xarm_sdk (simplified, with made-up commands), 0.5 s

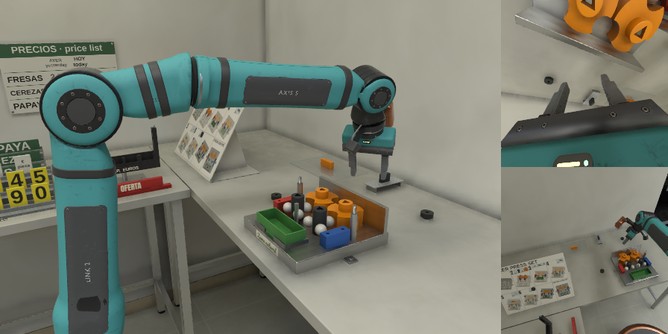R 694 202 136, 19 31 -93, -86 52 0, 60. Camera 341 -631 446, 7 95 -32, 100 -9 -3
arm.set_servo_cartesian([694.0, 202.3, 136.5, -179.7, 21.1, -121.0])
arm.set_gripper_position(463)

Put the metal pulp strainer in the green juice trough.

arm.set_servo_cartesian([765.7, 293.2, 117.6, -179.5, 21.6, -92.1])
